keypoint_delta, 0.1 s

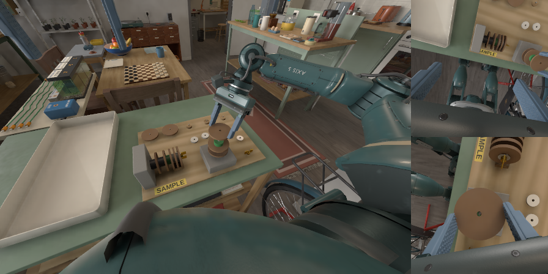R 51 313 335, -33 89 -31, -69 0 72, 69. L -196 60 254, 0 100 0, 93 0 37, 110. Base. Head -22 46. Camera 484, 0 73 69, 100 0 0

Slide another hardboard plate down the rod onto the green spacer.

R500513500496500504504500496 L500500500 E500500
